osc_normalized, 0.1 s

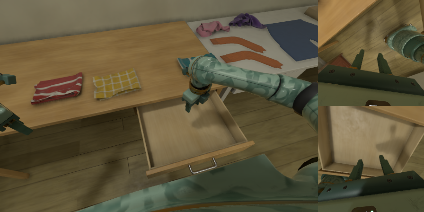R 411 -246 897, 3 -5 -100, 44 -90 6, 48. L 419 351 992, 0 1 -100, -71 -71 -1, 39. Base. Head -15 56. Camera 124 -18 1394, 54 -14 -83, -26 -97 0

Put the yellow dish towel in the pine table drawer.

[0.000, 0.000, 0.000, 0.000, 0.000, 0.000, 0.13, 0.000, 0.000, 0.000, 0.000, 0.000, 0.000, 0.29, 0.000, 0.000, 0.000, 0.000, 0.000]
